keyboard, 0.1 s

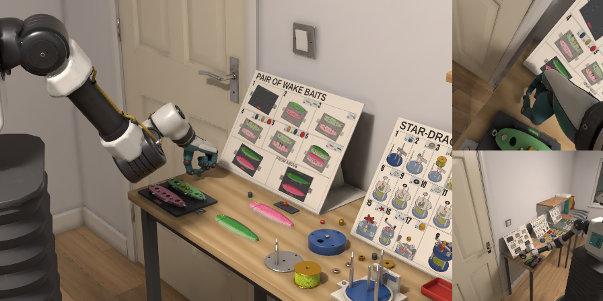R -89 819 1838, 0 100 0, 76 0 65, 1, tips 17 34 106, 18 56 108, 7 44 67, -10 41 60, -22 40 55. Base. Camera 837, -1 38 93, 100 2 0

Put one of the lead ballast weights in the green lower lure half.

> a15 r5 s13 x1
